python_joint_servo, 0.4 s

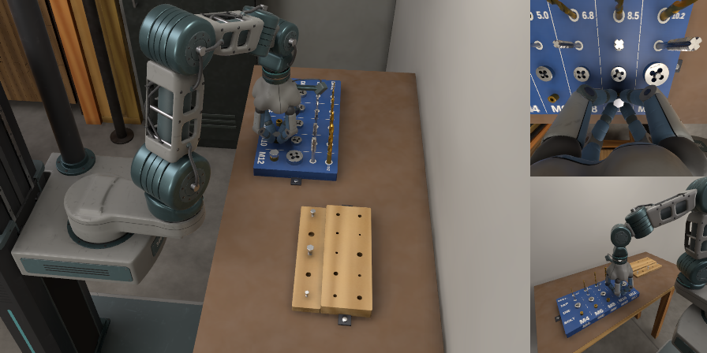R joints 3 -61 6 117 0 58 -167, 396 266 50, 0 0 -100, -70 -71 0, 15, tips 0 -17 158, 16 0 158, 0 17 158, -16 0 158. Torso joints 545. Base. Camera 510 -789 980, -9 70 -71, 99 12 -2
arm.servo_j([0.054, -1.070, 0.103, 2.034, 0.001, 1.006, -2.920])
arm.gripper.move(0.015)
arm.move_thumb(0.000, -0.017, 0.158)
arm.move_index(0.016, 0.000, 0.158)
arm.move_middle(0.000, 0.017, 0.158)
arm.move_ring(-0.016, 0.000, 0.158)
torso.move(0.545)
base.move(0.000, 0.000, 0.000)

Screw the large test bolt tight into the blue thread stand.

arm.servo_j([0.011, -1.015, 0.082, 2.059, 0.000, 1.002, -2.418])
arm.gripper.move(0.000)
arm.move_thumb(0.000, -0.007, 0.152)
arm.move_index(0.002, 0.000, 0.149)
arm.move_middle(0.000, 0.001, 0.149)
arm.move_ring(0.000, 0.000, 0.149)
